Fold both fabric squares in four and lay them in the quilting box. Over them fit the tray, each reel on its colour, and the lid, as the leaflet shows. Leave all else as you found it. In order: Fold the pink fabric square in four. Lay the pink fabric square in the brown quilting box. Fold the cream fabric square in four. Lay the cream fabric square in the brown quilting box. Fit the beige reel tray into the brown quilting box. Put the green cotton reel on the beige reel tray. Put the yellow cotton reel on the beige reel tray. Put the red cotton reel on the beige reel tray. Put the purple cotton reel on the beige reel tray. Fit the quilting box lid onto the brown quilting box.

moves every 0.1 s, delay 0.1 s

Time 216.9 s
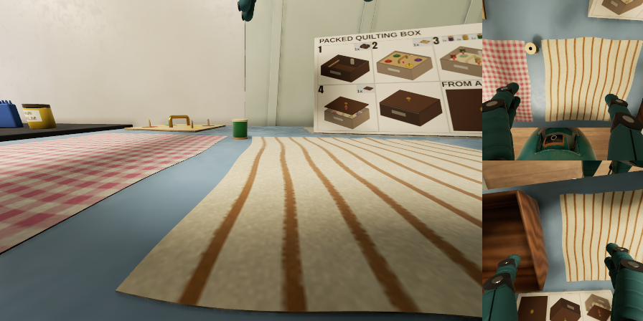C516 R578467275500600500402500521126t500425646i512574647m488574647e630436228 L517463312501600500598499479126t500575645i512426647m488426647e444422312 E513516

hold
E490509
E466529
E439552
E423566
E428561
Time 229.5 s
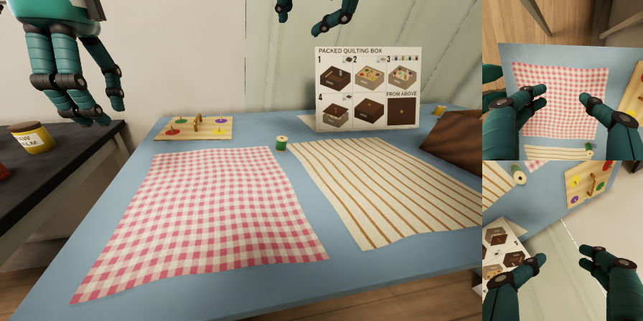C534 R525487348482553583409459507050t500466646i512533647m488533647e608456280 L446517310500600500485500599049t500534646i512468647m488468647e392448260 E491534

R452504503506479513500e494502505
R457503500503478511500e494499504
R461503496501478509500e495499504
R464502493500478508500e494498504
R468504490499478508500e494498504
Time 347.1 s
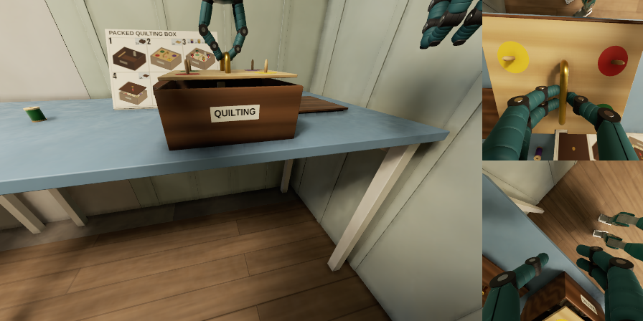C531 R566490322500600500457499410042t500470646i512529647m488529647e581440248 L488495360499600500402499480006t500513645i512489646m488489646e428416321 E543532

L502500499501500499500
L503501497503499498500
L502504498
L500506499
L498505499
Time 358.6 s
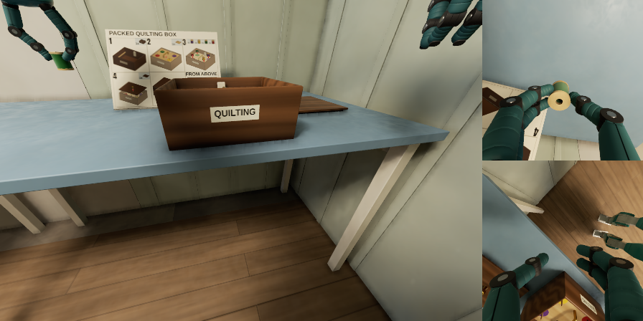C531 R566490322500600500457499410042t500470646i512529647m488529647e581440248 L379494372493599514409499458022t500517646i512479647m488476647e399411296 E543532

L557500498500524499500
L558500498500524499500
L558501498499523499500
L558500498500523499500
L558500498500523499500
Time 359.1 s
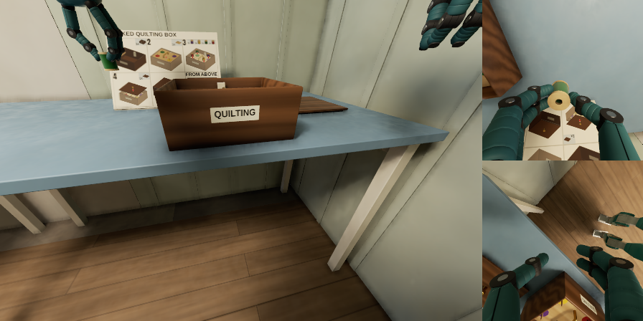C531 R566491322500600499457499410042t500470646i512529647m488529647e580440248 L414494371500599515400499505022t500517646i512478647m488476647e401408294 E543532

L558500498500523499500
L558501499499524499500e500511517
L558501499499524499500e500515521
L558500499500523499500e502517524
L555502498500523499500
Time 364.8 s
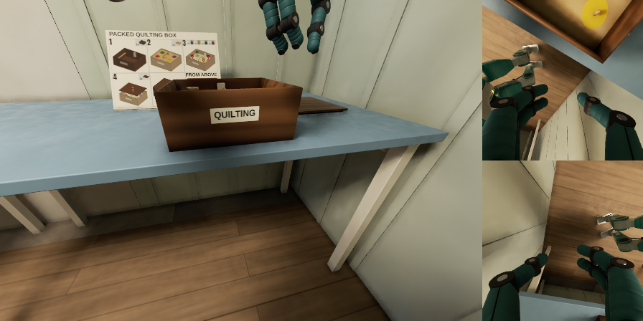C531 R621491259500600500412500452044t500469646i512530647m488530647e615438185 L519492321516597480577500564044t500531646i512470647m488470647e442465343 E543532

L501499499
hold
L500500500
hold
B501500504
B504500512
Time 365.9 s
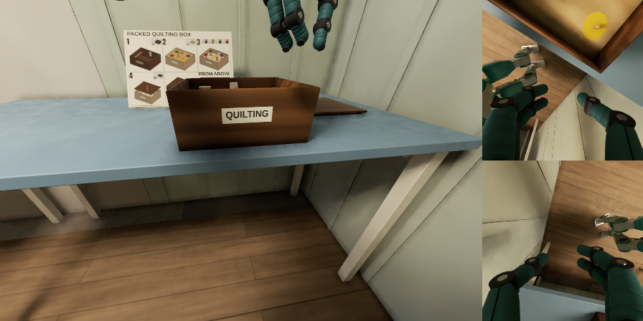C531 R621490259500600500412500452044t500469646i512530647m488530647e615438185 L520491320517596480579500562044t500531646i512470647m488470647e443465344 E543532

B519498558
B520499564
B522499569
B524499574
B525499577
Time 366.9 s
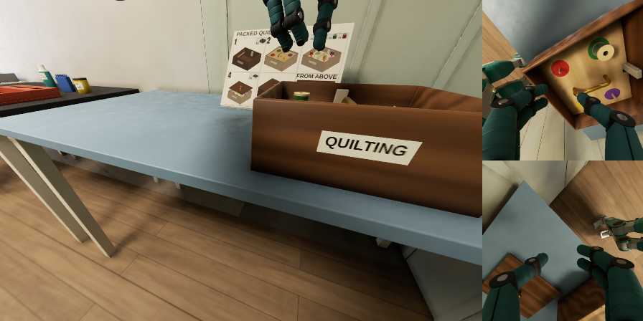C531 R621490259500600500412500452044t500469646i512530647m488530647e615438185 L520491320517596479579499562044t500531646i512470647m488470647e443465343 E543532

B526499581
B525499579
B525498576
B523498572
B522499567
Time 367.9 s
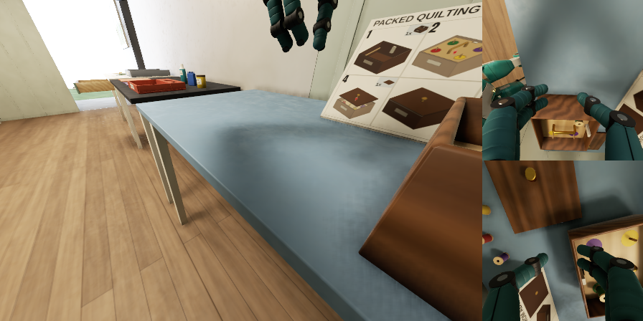C531 R621491259500600499412500452044t500469646i512530647m488530647e615438184 L520491320517596479579500562044t500531646i512470647m488470647e443465343 E543532

B508499526
B505500518
B503500509
hold
hold
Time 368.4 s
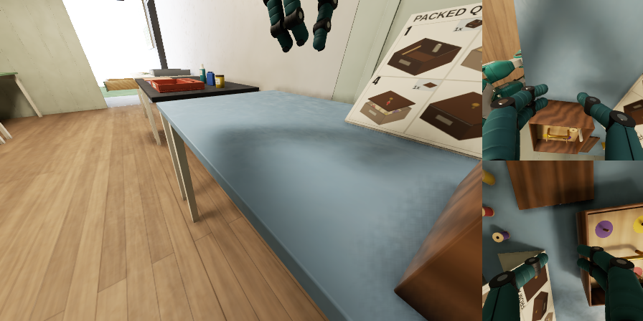C531 R621490259500600499412500452044t500469646i512530647m488530647e615438184 L520491320517596479579500562044t500531646i512470647m488470647e443465343 E543532

hold
hold
hold
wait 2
E491500
E470500
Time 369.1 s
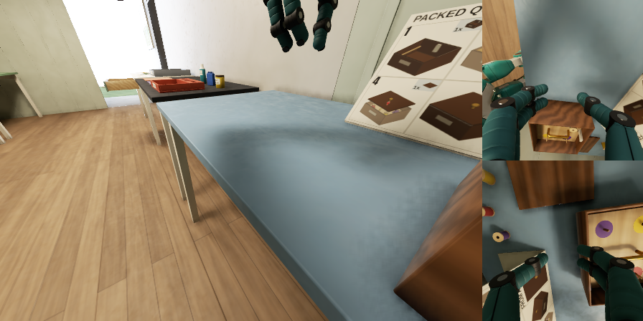C531 R621490259500600500412500452044t500469646i512530647m488530647e615438184 L520491320517596479579500562044t500531646i512470647m488470647e443465343 E543532

E439500
E406500
E378500
E359500
E352500
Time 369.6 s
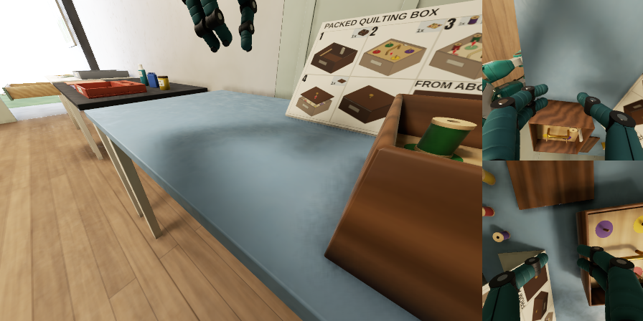C531 R603490299500600500433500425044t500469646i512530647m488530647e622438226 L487491322523596486553500585044t500531646i512470647m488470647e407465318 E523532

E356500
E372500
E398500
E433500
hold
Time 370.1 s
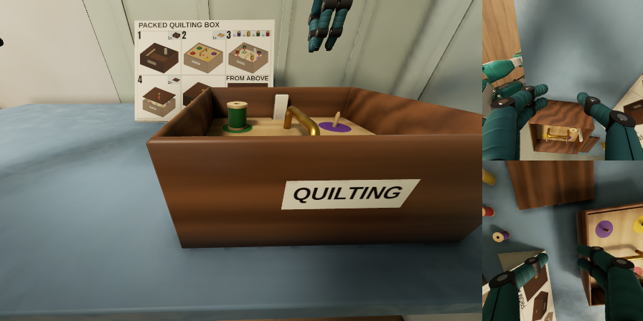C531 R528490350500600500500500400044t500469646i512530647m488530647e591438309 L426491291526596505484500599044t500531646i512470647m488470647e369465235 E482532

hold
hold
hold
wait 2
R502500503500501501500
R514503520502509504500
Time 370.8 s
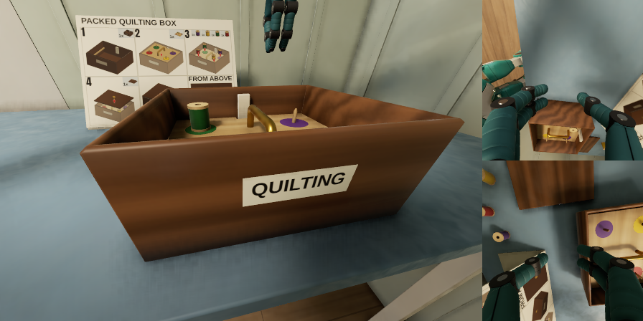C531 R512490353500600500512500401044t500469646i512530647m488530647e580438320 L419491282525596508472500596044t500531646i512470647m488470647e369465219 E475532

R527505539503517508500
R534506548503521510500
R535506549504522510500
R534507549504522509500
R534507549504522509500
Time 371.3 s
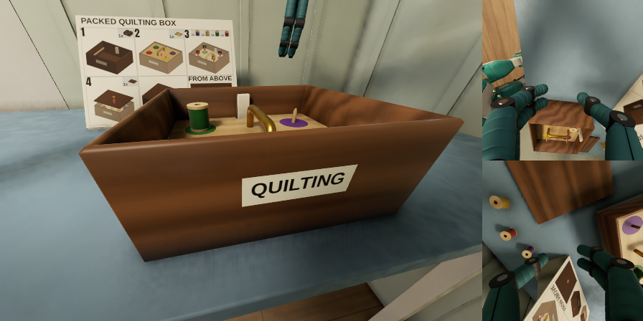C531 R525493372488599506483504402044t500469646i512530647m488530647e587441318 L419491282525596508472500596044t500531646i512470647m488470647e369465219 E475532

R533507549504521510500
R533506548505521510500
R533506548505522509500
R532507547504521509500
R527512540504518508500
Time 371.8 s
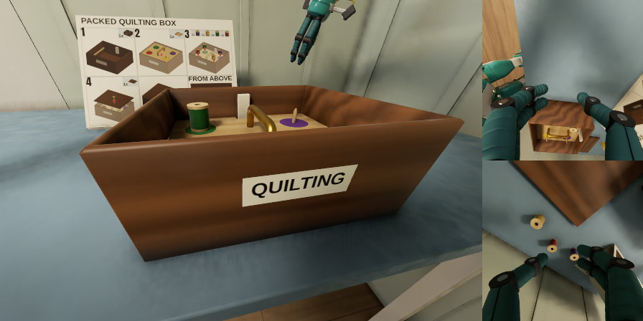C531 R543496399475595520445503416044t500469646i512530647m488530647e588446319 L419491282525596508472500596044t500531646i512470647m488470647e369465219 E475532

R520519530503514506500
R510526517502508503500
R503531506
R500529501
R500523500e501506500
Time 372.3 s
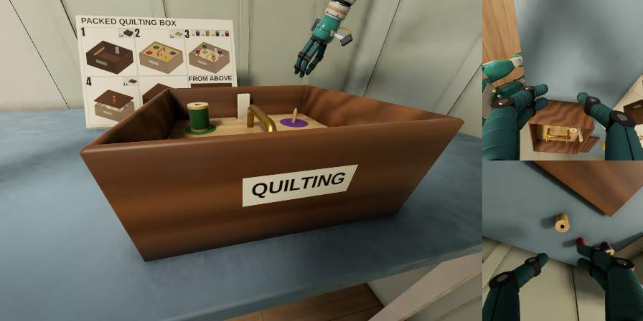C531 R552507413472592529429500430044t500469646i512530647m488530647e583454322 L419491282525596508472500596044t500531646i512470647m488470647e369465219 E475532

R500516500
R499509500
R499505500
R500501500
hold
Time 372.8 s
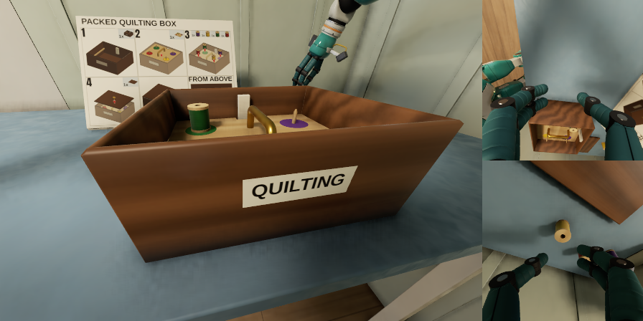C531 R552515413472591529429500430044t500469646i512530647m488530647e583457322 L419491282525596508472500596044t500531646i512470647m488470647e369465219 E475532

hold
R501510499
R501520499
R501524499
R501522499
R501520499
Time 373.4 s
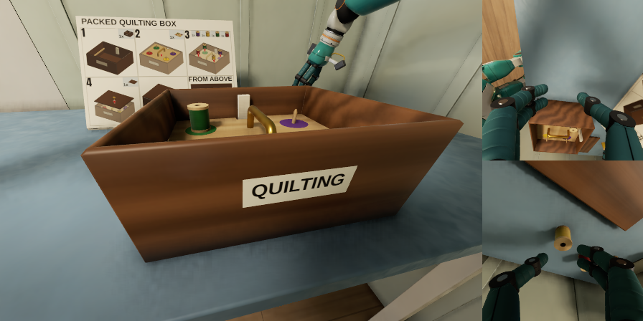C531 R552521413472591529429500430044t500469646i512530647m488530647e583460322 L419491282525596508472500596044t500531646i512470647m488470647e369465219 E475532

R502518499
R501512500
R501508500
R500503500
hold
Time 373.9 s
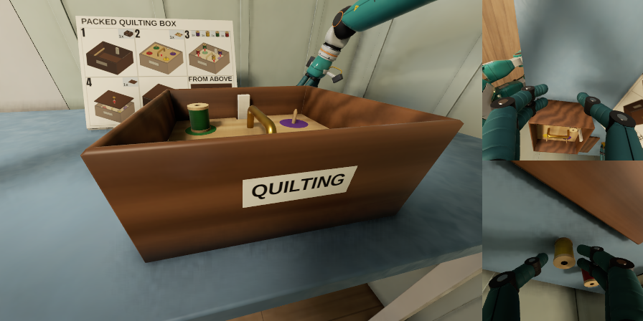C531 R553530412472591529429500430044t500469646i512530647m488530647e583464323 L419491282525596508472500596044t500531646i512470647m488470647e369465219 E475532

R500500500
hold
Rt500510500i500492500m500491500
Rt500511500i500491500
Rt500511500i500491500m500491500
Rt500507500
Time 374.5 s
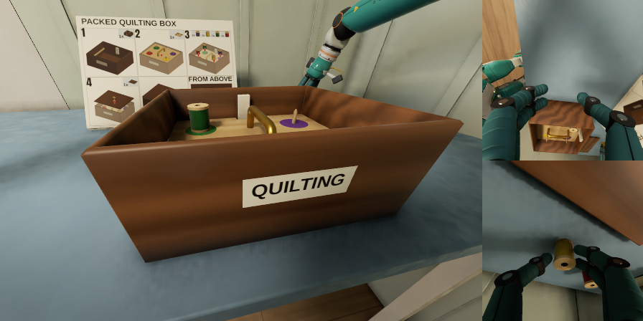C531 R553531412472591529429500430029t500477646i512523647m488523647e583464323 L419491282525596508472500596044t500531646i512470647m488470647e369465219 E475532

Rt500505500m500497500
Rt500508499i500497500m500495499
Rt500510498i500496499m500492498
Rt500512497i500494499m500490498
Rt500512496i500492498m500488497
Rt500513495i500491497m500487496
Rt500513494i500489497
hold
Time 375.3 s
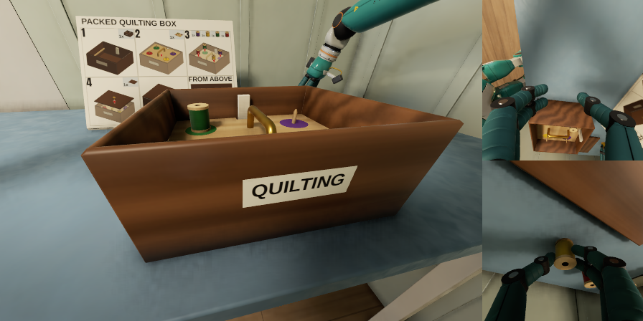C531 R553531412472591529429500430022t500482646i512521647m488522647e583464323 L419491282525596508472500596044t500531646i512470647m488470647e369465219 E475532

hold
R500478500
R500455500
R500443500
R499445499
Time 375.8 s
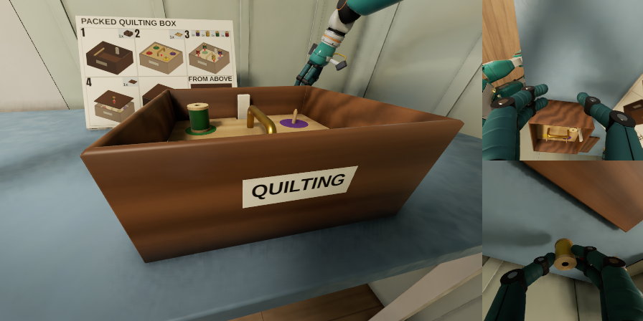C531 R553521412472591529429500430022t500482646i512521647m488522647e585459322 L419491282525596508472500596044t500531646i512470647m488470647e369465219 E475532

R500448499
R499453497500499500500
R498466490500491501500
R496481482500483500500
R495492476499479500500
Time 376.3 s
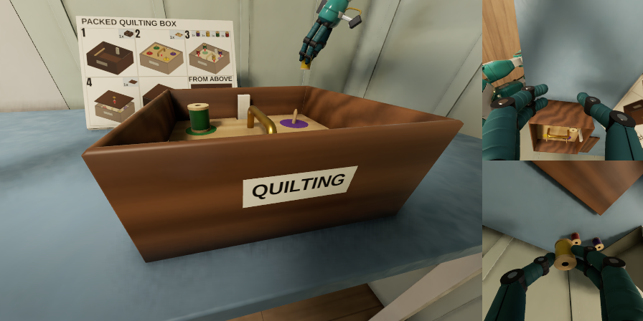C531 R552495409469591527435500424022t500482646i512521647m488522647e585449321 L419491282525596508472500596044t500531646i512470647m488470647e369465219 E475532

R493498473499477500500
R493500473500476501500
R493500472500476500500
R494500472499477500500
R493500472499476500500
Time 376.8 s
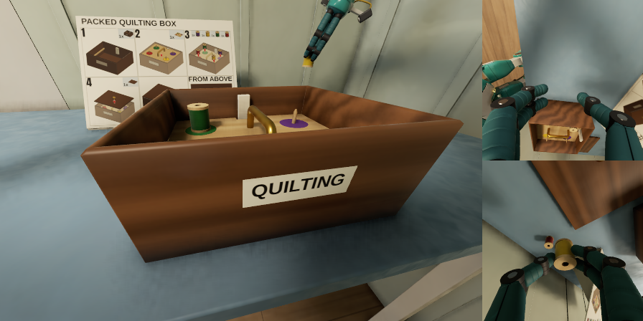C531 R548494394461591512473501404022t500482646i512521647m488522647e593448316 L419491282525596508472500596044t500531646i512470647m488470647e369465219 E475532

R493500473499476501500
R493500472499476501500
R494500473500477500500e505496495
R493500473500477500500
R492500472499476500500
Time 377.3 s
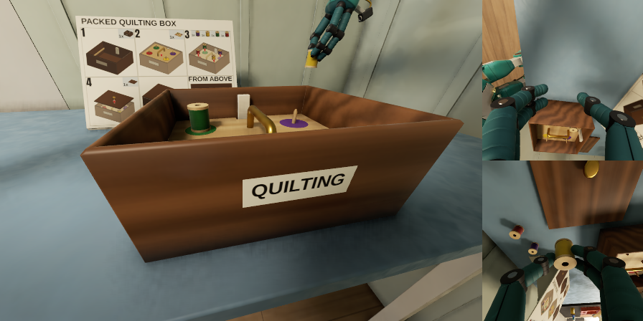C531 R545494379460591494516501401022t500482646i512521647m488522647e597447314 L419491282525596508472500596044t500531646i512470647m488470647e369465219 E475532

R492500472499476500500
R492500473499477500500
R493500473499477500500
R493500472500476500500
R492500472500476500500
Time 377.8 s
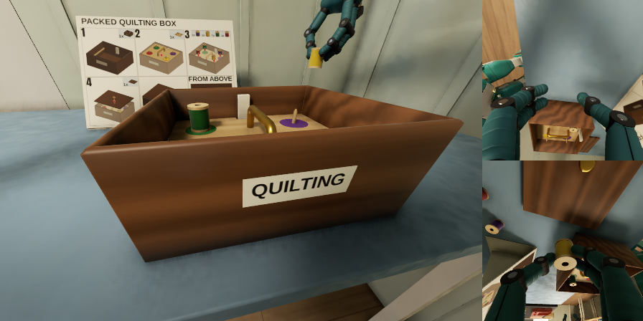C531 R541494363467591477557500418022t500482646i512521647m488522647e599446313 L419491282525596508472500596044t500531646i512470647m488470647e369465219 E475532

R492500472499477500500
R493500474499479500500
R496499484500486500500
hold
hold
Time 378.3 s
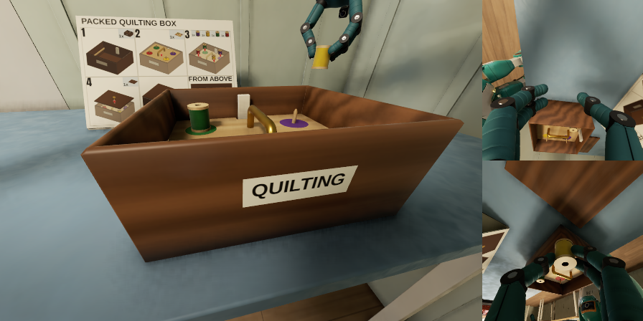C531 R538494351477592467581500442022t500482646i512521647m488522647e599446312 L419491282525596508472500596044t500531646i512470647m488470647e369465219 E475532

hold
R496501489499491501500
R492501477499481501500
R491500472499477500500e497497501
R492500472500476500500
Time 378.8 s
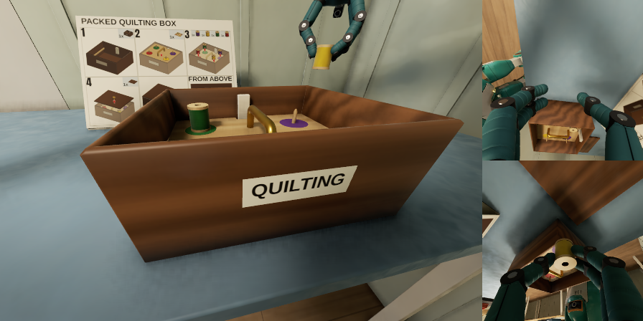C531 R537494347481591464588500453022t500482646i512521647m488522647e599446312 L419491282525596508472500596044t500531646i512470647m488470647e369465219 E475532

R492500472500476500500
R492500472499476500500
R492499472499477500500
R492499472500477500500
R492500471500477500500
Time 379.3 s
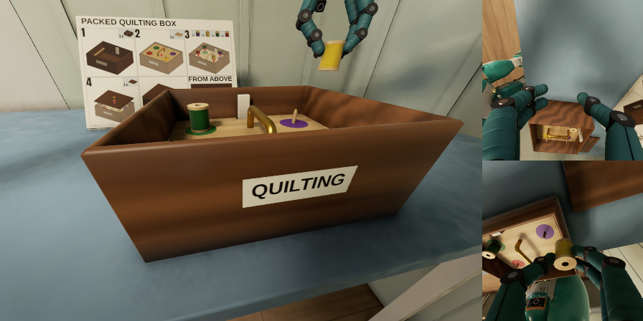C531 R533494330500591459600500500022t500482646i512521647m488522647e597446314 L419491282525596508472500596044t500531646i512470647m488470647e369465219 E475532

R492500471499477500500
R492500472499476500500
R492500472499477500500e489499507
R492500471499477500500e488498507
R492500471500477500500e486499508
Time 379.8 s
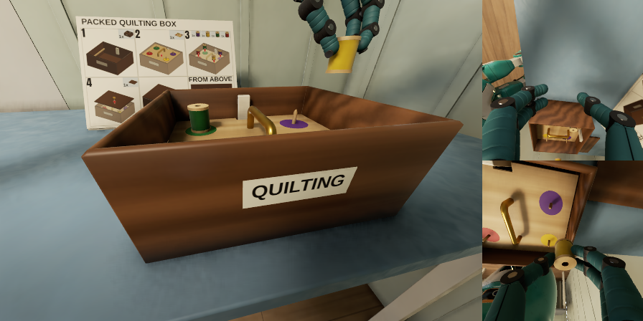C531 R529494314518591463591500543022t500482646i512521647m488522647e592447317 L419492282525596508472500596044t500531646i512470647m488470647e369465219 E475532

R492501472500477500500e484499509
R492500472499476500500
R492501473499476500500
R493505475499479500500
R496513482499486500500
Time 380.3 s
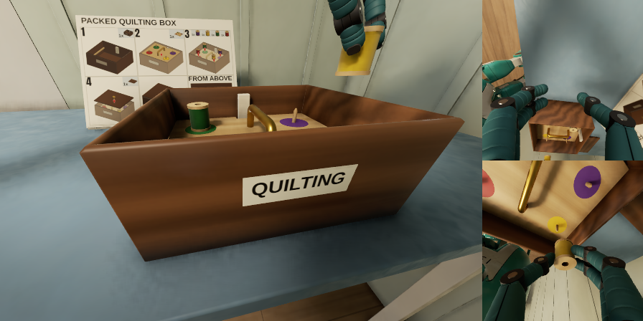C531 R525494299532591474563500577022t500482646i512521647m488522647e582445321 L419491282525596508472500596044t500531646i512470647m488470647e369465219 E475532

R498520490500494501500
R499521497
R500519499500500500500
R500514500
R500509500
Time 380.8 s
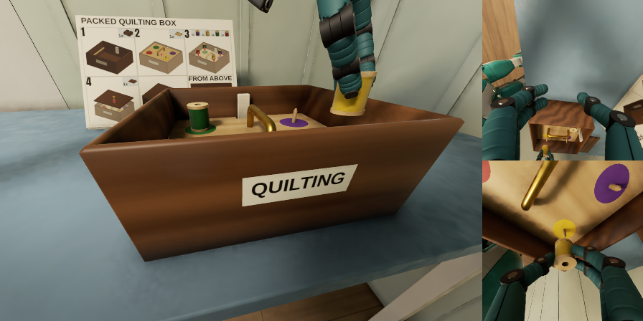C531 R524504295534591477556500583022t500482646i512521647m488522647e578450324 L419491282525596508472500596044t500531646i512470647m488470647e369465219 E475532

hold
R500501500
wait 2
R499502501501500501500
R499505502502500502500
R499508502502500502500
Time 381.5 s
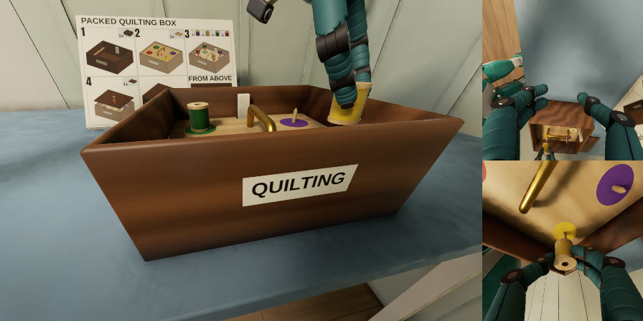C531 R524506296534591478556500583022t500482646i512521647m488522647e578452324 L419491282525596508472500596044t500531646i512470647m488470647e369465219 E475532

R500511501
R500512500
R500511500
R500510500e498501500
R500509500
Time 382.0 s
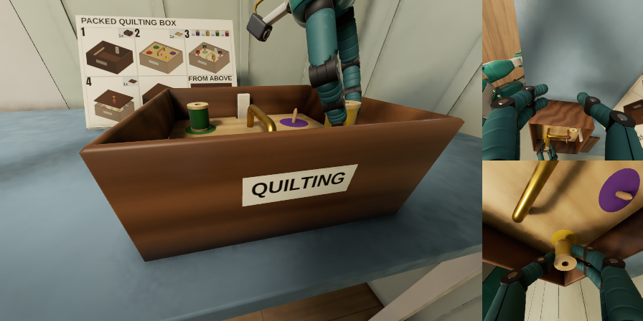C531 R524510296532592479556499583022t500482646i512520647m488522647e579454324 L419491282525596508472500596044t500531646i512470647m488470647e369465219 E475532

R499507500
R500505500
hold
hold
hold
